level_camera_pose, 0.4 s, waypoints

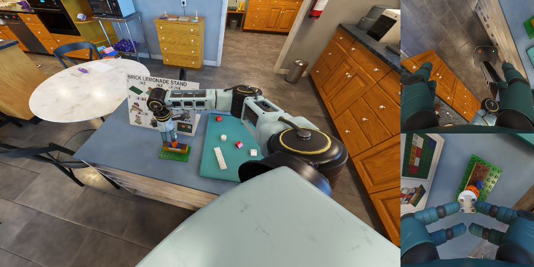R -150 530 388, 1 100 0, 25 -1 -97, 20, tips 19 -17 109, 19 18 110, -19 10 105, -19 -9 105. L -465 83 -82, 0 100 0, 75 0 66, 112, tips 19 66 131, 19 -66 131, -19 -66 131, -19 66 131. Base. Head -41 52. Camera 647, 0 79 61, 100 0 0
R463632347501600500525499403020t500500500i500500500m500500500r500500500 L384521230500600500575500566112t500500500i500500500m500500500r500500500 B500500500 E500500

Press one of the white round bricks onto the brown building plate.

R450640347500600500485500401005t500506497i500489493 L384521229500600500575500566112 E501500
